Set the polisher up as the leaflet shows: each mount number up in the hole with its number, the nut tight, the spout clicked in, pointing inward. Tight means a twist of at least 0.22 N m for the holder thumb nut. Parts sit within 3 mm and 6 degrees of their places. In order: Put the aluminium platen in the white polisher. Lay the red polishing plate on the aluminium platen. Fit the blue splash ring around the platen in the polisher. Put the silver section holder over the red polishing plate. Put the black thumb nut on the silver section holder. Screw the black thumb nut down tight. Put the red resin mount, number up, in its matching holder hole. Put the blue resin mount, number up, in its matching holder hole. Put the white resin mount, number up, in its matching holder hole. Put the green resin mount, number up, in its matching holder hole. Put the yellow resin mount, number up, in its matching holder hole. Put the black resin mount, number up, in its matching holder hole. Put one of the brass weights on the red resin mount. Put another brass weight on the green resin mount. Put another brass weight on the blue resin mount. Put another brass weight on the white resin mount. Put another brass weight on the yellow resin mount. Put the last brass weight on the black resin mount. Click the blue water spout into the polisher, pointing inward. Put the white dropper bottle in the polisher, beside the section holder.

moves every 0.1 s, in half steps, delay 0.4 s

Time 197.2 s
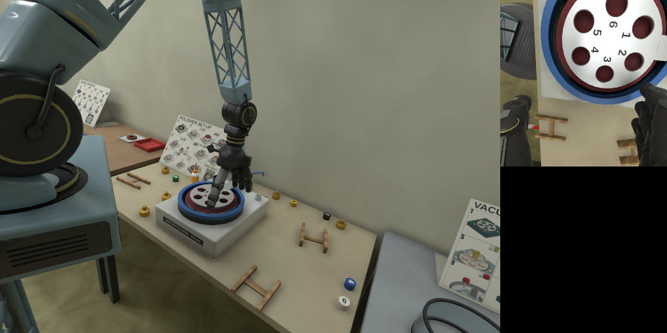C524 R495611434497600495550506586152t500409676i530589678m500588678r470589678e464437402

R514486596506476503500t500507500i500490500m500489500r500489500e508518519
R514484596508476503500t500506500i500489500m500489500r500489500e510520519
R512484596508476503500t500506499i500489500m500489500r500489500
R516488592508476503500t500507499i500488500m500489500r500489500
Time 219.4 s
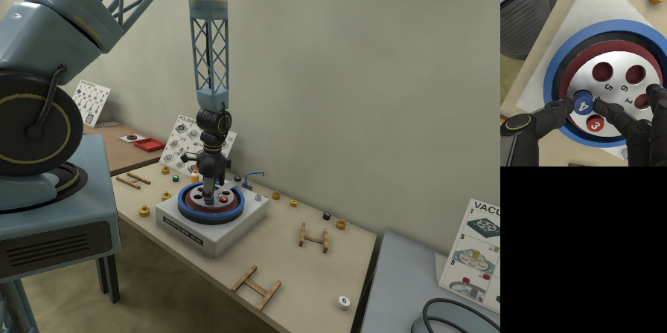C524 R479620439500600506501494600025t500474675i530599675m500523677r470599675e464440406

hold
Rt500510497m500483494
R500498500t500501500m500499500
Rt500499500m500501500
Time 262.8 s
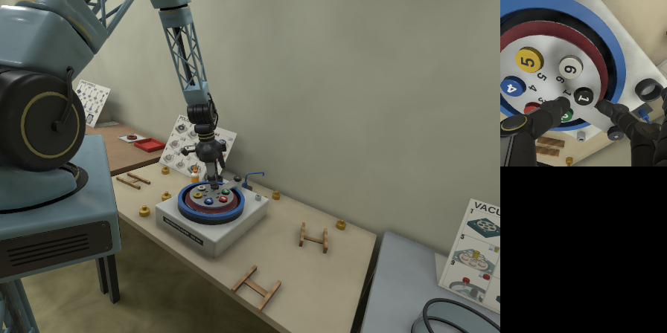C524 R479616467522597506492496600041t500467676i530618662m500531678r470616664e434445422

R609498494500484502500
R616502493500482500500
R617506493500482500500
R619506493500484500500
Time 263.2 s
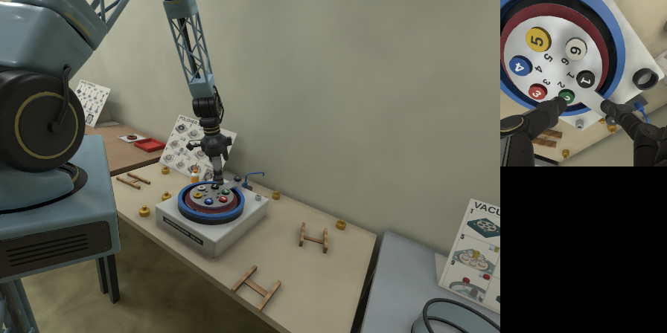C524 R487612466522597507486496599051t500462676i530624657m500536678r470624658e438442418

R623508493500484500500
R623508493500484500500
R621508493500484500500e599530463
R621508493502484500500e595534458
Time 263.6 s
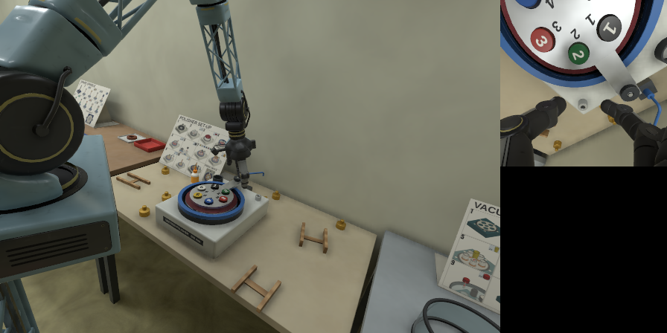C524 R513612465520597509473497596052t500462676i530624657m500536678r470624657e464445412

R621508493502482500500e594536454
R622508491502482500500
R621508493502484500500
R621508493502484500500
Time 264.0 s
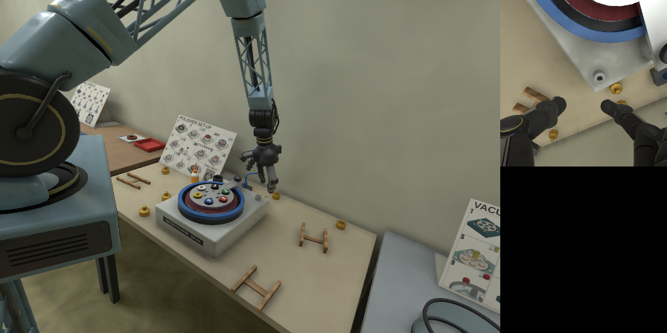C524 R537614464519598511462497592052t500462676i530624657m500536678r470624657e484451405

R621508495500484498500
R621508493500484498500
R621508495502484500500
R621510493502482500500
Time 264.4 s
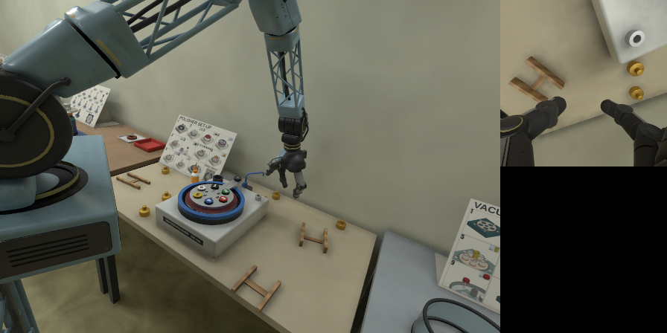C524 R562615463517598513451497587052t500462676i530624657m500536678r470624657e502460395

R621514495502482500500
R617522499502482498500
R615536501502482498500
R602554503500480498500
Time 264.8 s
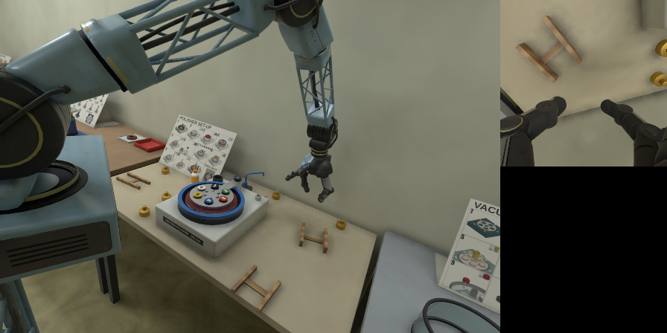C524 R583617463516598515442497582052t500462676i530624657m500536678r470624657e514470388

R583570509500480498500
R559576513500484498500
R535566512502488498500
R515548510502492498500
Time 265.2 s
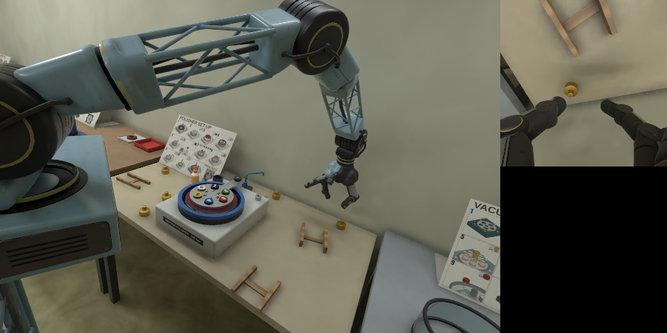C524 R609624462513598517431496572052t500461676i530624657m500536678r470624657e530495382

R505522507
R500506504
hold
R498500500500500498500
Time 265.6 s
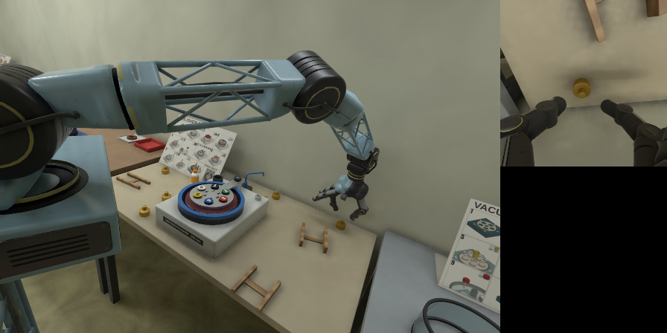C524 R618637464511598519424496565052t500461676i530624657m500536678r470624657e534515383

hold
hold
hold
hold
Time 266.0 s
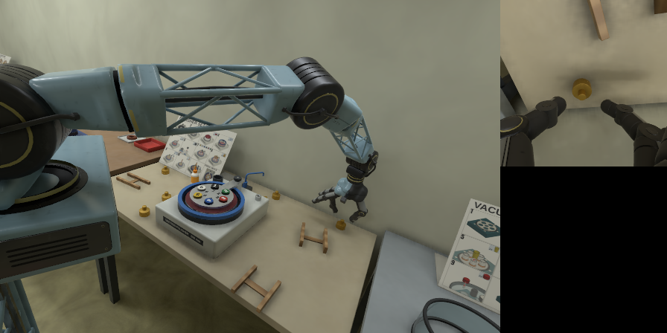C524 R618637464512597519424496565052t500461676i530624657m500536678r470624657e534515383

R502522504
R505546509
R507562511
R509556509t500501500m500498500
R507542507t500505500m500495500
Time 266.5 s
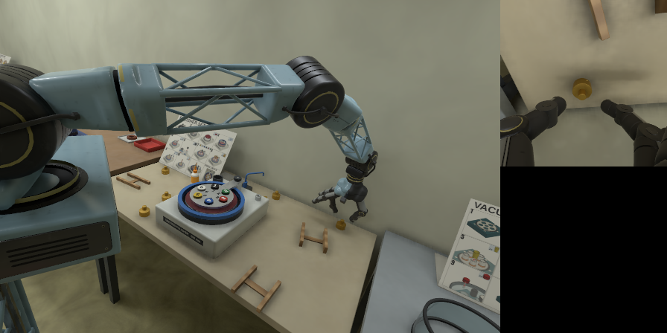C524 R618638464512597519424497565052t500461676i530624657m500536678r470624657e534516384

R506530505t500508500m500491500
R504516504t500505500m500495500
Rt500505500m500495500
Rt500502499m500497499
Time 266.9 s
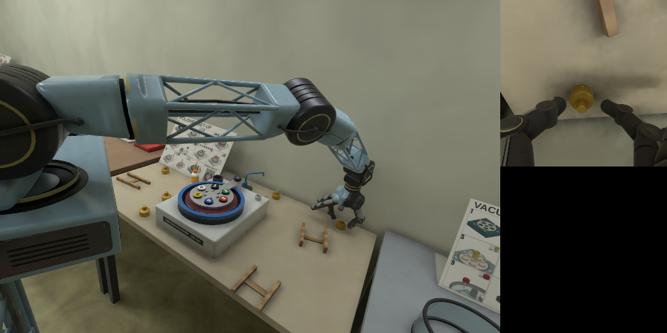C524 R620649466512598519424496565051t500462676i530624657m500536678r470624657e533526386

Rt500509498i500496504m500487496r500497503
Rt500516495i500493506m500475491r500493506
R500500500t500522492i500493506m500468486r500493506
Ri500492506m500469487r500492506
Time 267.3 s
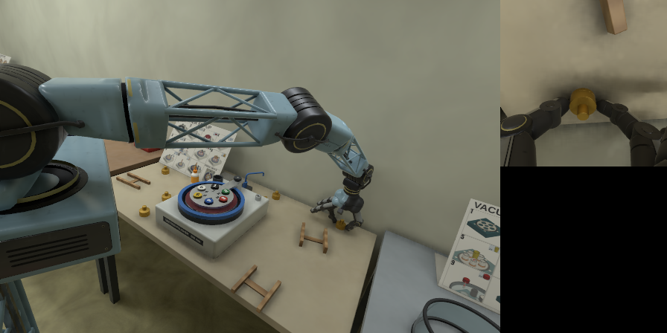C524 R620652467512597519424497565038t500468676i530624657m500529678r470624657e533531388

R498490498t500522492i500492506m500468487r500492506
R494470495t500522493i500492506r500492506
R491458491500502500500i500492505r500492505
R487458493500504500500i500492505r500492505
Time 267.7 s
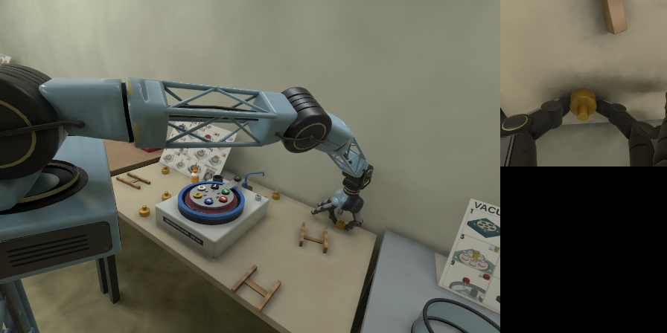C524 R620652467512597519424497565033t500470675i530617663m500526677r470617663e533531388

R471468493500510502500t500521493i500493504m500469487r500494504
R449470490500518500500t500520493i500492504m500470488r500493504
R423468486500524500500t500519494
R405468484500528500500i500494503m500471489r500497501
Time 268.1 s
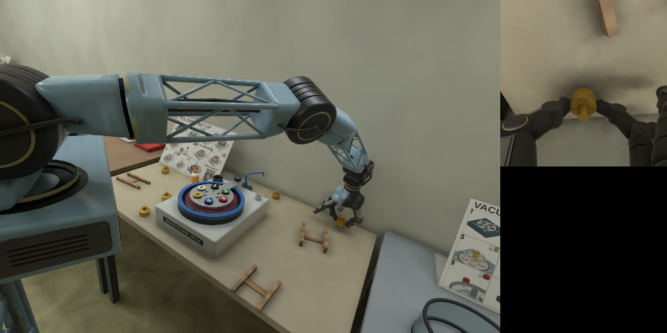C524 R619646466513597519425497566033t500470675i530608670m500526677r470608670e533525386

R395468484500532502500i500494503r500497501
R389468484500534502500m500472489r500497501
R385464481500534502500t500518494r500496502
R385466481498536502500r500496502
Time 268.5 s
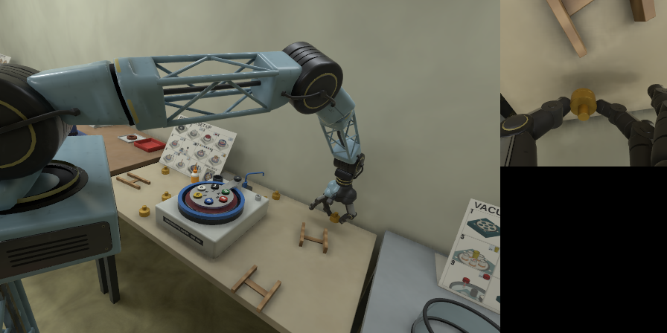C524 R605640463516597517436497577033t500470675i530599674m500526677r470600674e529502387

R385466483498536502500
R385468485498536502500
R385468483498534502500
R385468483498534502500
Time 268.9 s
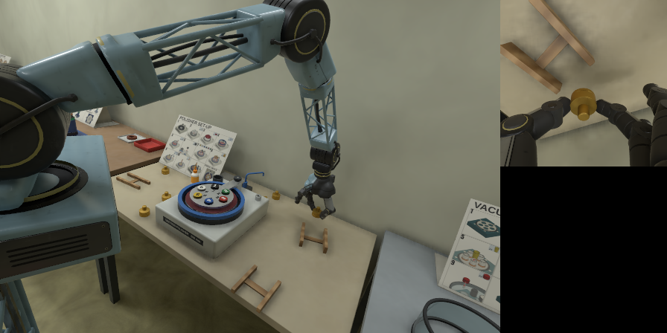C524 R583634459519597514456496590033t500470675i530595676m500526677r470597676e516480394

R385468485498534500500
R383466487498536500500
R383466487498536502500
R385468485498536502500
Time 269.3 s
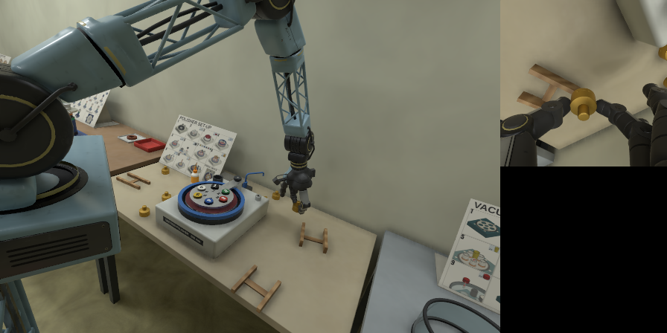C524 R562629456521597509476496597033t500470675i530595676m500526677r470595676e503468402

R385470485498534502500
R383470485498534500500
R383468485498536500500
R385468485498536502500
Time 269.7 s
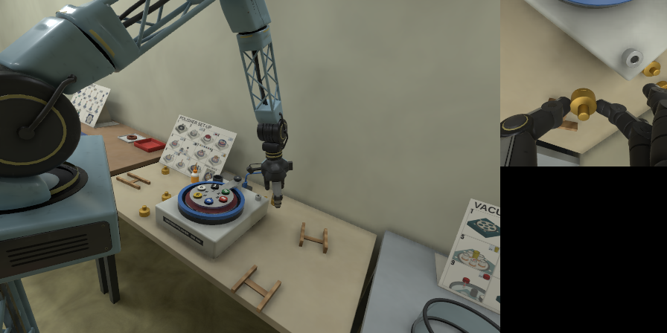C524 R536622452522597503505496600033t500470675i530595676m500526677r470595676e476454413

R387468488498534502500
R391470488498532502500
R401474489500530500500
R423480490500524500500e425486502
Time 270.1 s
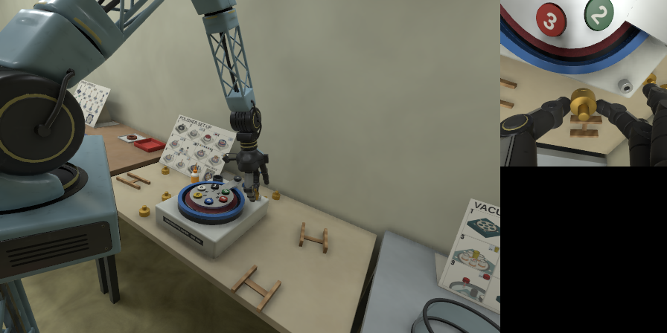C524 R516616449523597498526495596033t500470675i530595676m500526677r470595676e459448417

R451488493498514502500
R478494498498506502500
R494498499
hold
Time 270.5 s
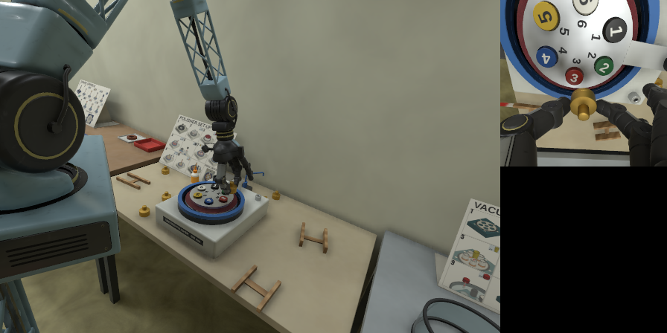C524 R494610446522597494548495587033t500470675i530595676m500526677r470595676e436440417

hold
R500524500
R500544498498500502500
R500548498
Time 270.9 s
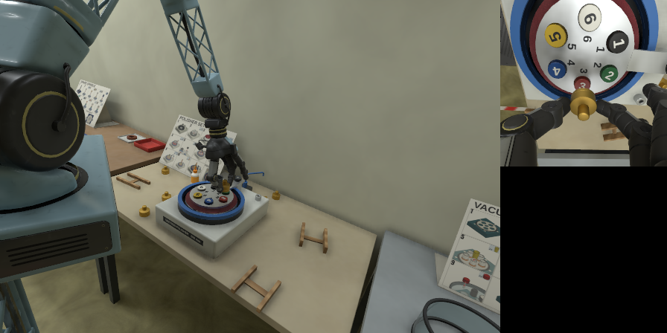C524 R491610446521598492551496586033t500470675i530595676m500526677r470595676e433440417

R500532500
R500522500
R500518500
hold
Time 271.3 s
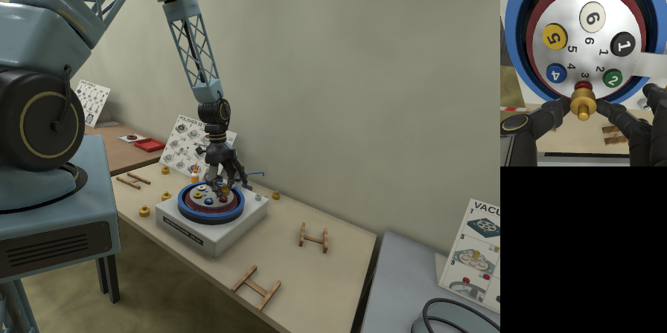C524 R491615445520598491551497586033t500470675i530595676m500526677r470595676e435443420

R500502500502500500500
hold
hold
hold
